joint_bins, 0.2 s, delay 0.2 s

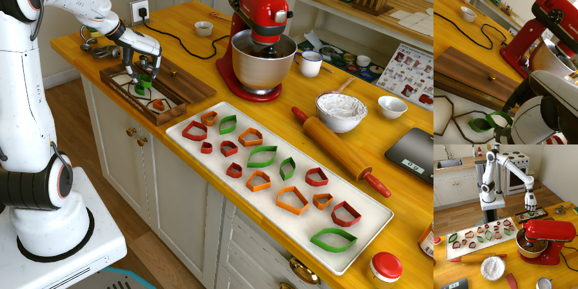R joints -52 11 110 -60 56 70, 489 377 993, 0 -2 -100, 99 -11 0, 16, tips 21 41 176, 22 94 178, 9 63 92, -15 60 82, -31 58 74. Torso joints 501. Base. Camera 39 -600 1649, 47 58 -67, 81 -58 6

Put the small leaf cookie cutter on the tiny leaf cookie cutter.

126 129 129 125 126 133 1 128 128 128 128 128 128 128 128 128 128 128 128 128 128 128 128 128 128 128
